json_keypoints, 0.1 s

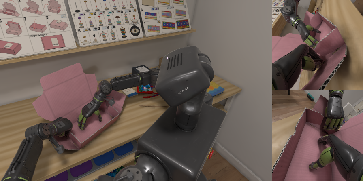R 516 -14 766, 2 1 -100, 26 96 2, 96, tips 15 -5 125, 21 106 124, 3 107 126, -13 105 122, -27 103 103. L 547 129 790, 44 -12 -89, -1 99 -14, 0, tips 13 -40 124, 21 -52 125, 5 -54 125, -12 -56 121, -36 -73 111. Base. Camera -79 387 1466, 49 -66 -57, -80 -61 2
{"right": {"points": [514.2, -16.1, 886.3, 500.7, -70.3, 765.3, 531.3, 41.5, 767.3], "thumb": [15.4, -4.7, 124.5], "index": [21.3, 105.7, 124.1], "middle": [2.8, 107.4, 125.9], "ring": [-12.6, 105.1, 121.6], "little": [-27.5, 103.0, 103.0]}, "left": {"points": [495.0, 142.5, 896.7, 547.2, 138.4, 788.3, 547.5, 118.6, 791.0], "thumb": [12.6, -40.0, 123.8], "index": [20.6, -52.2, 125.5], "middle": [4.7, -54.0, 124.7], "ring": [-12.5, -56.1, 121.4], "little": [-35.5, -72.7, 111.4]}, "base": [0.0, 0.0, 0.000]}

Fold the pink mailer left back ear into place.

{"right": {"points": [514.3, -17.9, 870.3, 499.8, -72.6, 749.7, 530.3, 39.4, 751.0], "thumb": [14.7, -3.4, 124.7], "index": [21.2, 105.4, 124.1], "middle": [2.1, 115.3, 124.8], "ring": [-12.6, 107.2, 121.6], "little": [-27.7, 104.3, 102.3]}, "left": {"points": [498.5, 143.5, 889.0, 545.4, 139.6, 778.2, 545.8, 119.3, 780.9], "thumb": [17.0, -57.8, 116.5], "index": [20.1, -43.7, 122.2], "middle": [4.4, -49.0, 122.6], "ring": [-12.9, -54.0, 121.0], "little": [-35.5, -72.9, 111.4]}}
